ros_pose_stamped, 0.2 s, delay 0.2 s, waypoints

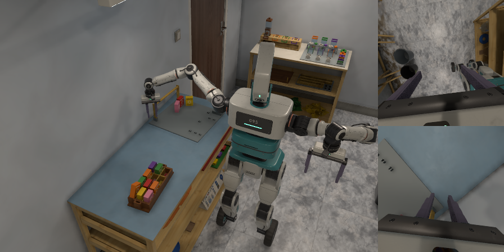R 35 -762 154, 0 0 -100, 63 -78 0, 44. L 332 399 376, 0 0 -100, 0 -100 0, 128. Base. Camera 1530 372 1481, -69 -39 -61, -47 88 -2
right_pose: {position: {x: 0.0346, y: -0.7617, z: 0.1541}, orientation: {x: -0.942, y: -0.335, z: 0.000, w: 0.000}}
right_gripper: {position: 0.0436}
left_pose: {position: {x: 0.3315, y: 0.3994, z: 0.3755}, orientation: {x: 1.000, y: 0.001, z: 0.000, w: 0.001}}
left_gripper: {position: 0.1280}
base: {forward: 0.0000, left: 0.0000, turn_left: 0.000}

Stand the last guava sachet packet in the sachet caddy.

right_pose: {position: {x: 0.0314, y: -0.7622, z: 0.1540}, orientation: {x: -0.944, y: -0.330, z: 0.000, w: 0.000}}
left_pose: {position: {x: 0.3307, y: 0.3967, z: 0.3775}, orientation: {x: 1.000, y: 0.001, z: 0.000, w: 0.001}}
base: {forward: 0.0001, left: 0.0001, turn_left: -0.179}
